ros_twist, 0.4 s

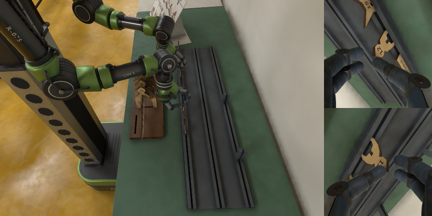R 483 -112 96, 47 9 -88, 67 61 42, 12, tips 0 2 140, 12 31 147, -12 31 147. L 480 126 104, 46 -8 -88, -69 59 -41, 12, tips 0 0 141, 12 -28 147, -12 -28 147. Base. Camera 451 -653 810, -6 59 -80, 100 0 -7

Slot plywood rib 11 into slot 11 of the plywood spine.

right_twist: {linear: {x: 0.000, y: 0.001, z: -0.035}, angular: {x: 0.00, y: 0.00, z: 0.00}}
right_gripper: {position: 0.012}
right_thumb: {thumb_x: 0.000, thumb_y: 0.000, thumb_z: 0.000}
right_index: {index_x: 0.000, index_y: 0.000, index_z: 0.000}
right_middle: {middle_x: 0.000, middle_y: 0.000, middle_z: 0.000}
left_twist: {linear: {x: 0.000, y: 0.000, z: 0.000}, angular: {x: 0.00, y: 0.00, z: 0.00}}
left_gripper: {position: 0.011}
left_thumb: {thumb_x: 0.000, thumb_y: 0.000, thumb_z: 0.000}
left_index: {index_x: 0.000, index_y: 0.000, index_z: 0.000}
left_middle: {middle_x: 0.000, middle_y: 0.000, middle_z: 0.000}
cmd_vel: {linear: {x: 0.000, y: 0.000}, angular: {z: 0.000}}
